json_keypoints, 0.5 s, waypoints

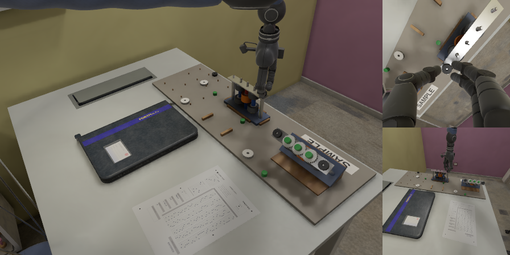R 626 -808 154, 3 0 -100, 99 -12 3, 21, tips 0 -23 176, 15 21 178, -15 21 178. Base. Camera -230 -836 705, 72 25 -65, 27 -96 -7
{"arm": {"points": [623.0, -807.3, 273.9, 606.1, -805.3, 153.3, 646.9, -810.1, 154.5], "thumb": [0.0, -22.6, 176.4], "index": [15.2, 20.7, 178.0], "middle": [-15.2, 21.3, 177.8]}, "base": [0.0, 0.0, 0.000]}

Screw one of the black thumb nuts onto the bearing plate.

{"arm": {"points": [625.0, -811.8, 274.2, 612.5, -825.1, 153.7, 642.1, -794.8, 154.8], "thumb": [0.0, -23.3, 176.3], "index": [15.2, 21.6, 178.0], "middle": [-15.2, 21.6, 177.8]}}
